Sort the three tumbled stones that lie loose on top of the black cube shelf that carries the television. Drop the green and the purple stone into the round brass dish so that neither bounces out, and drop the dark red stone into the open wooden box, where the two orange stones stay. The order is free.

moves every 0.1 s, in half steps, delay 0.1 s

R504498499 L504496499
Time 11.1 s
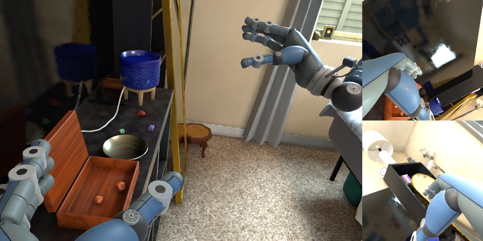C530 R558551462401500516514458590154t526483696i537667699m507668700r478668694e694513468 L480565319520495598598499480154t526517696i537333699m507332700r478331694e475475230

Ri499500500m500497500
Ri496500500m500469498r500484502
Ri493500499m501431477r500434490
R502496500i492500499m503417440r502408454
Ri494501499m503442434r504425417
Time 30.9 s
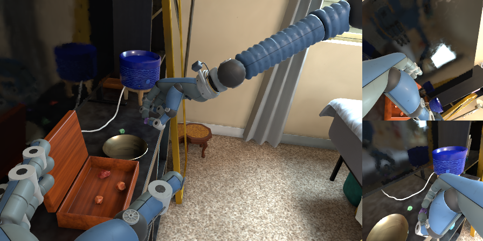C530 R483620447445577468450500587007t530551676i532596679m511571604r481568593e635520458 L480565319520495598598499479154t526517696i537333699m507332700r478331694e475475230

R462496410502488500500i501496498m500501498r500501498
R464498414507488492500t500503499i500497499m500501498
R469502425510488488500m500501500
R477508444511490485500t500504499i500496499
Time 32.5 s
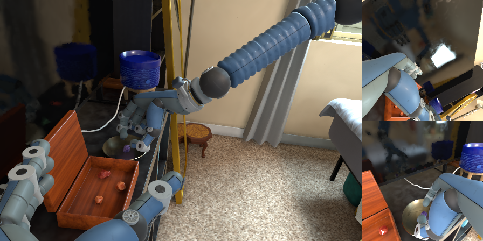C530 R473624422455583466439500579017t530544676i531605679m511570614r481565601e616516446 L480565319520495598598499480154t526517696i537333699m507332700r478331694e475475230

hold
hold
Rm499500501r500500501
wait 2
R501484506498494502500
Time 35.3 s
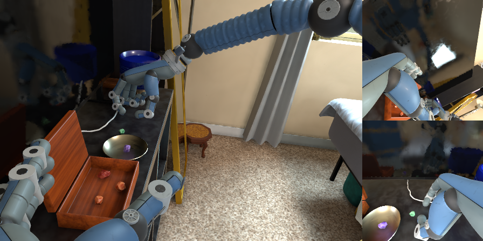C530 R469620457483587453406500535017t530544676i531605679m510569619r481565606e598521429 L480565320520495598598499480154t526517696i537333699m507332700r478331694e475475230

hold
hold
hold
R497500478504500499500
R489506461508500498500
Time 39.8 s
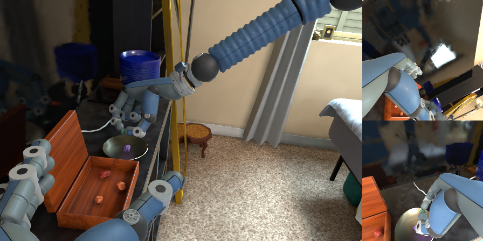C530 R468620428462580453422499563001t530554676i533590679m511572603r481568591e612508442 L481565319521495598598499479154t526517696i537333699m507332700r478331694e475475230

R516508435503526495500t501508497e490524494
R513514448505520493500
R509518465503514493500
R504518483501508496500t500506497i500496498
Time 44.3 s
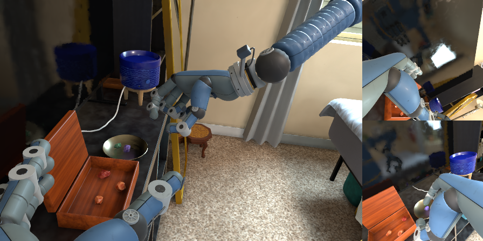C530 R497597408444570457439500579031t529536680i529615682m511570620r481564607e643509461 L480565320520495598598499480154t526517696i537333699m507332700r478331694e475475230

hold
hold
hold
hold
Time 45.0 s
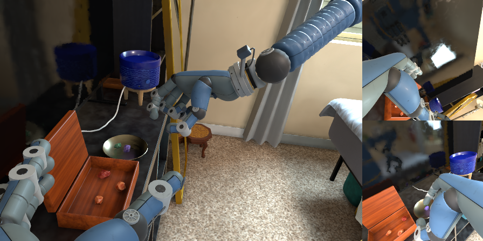C530 R497597408444570457439500579030t529536680i529615682m511570620r481564607e643509461 L480565319520495598598499480154t526517696i537333699m507332700r478331694e475475230

done
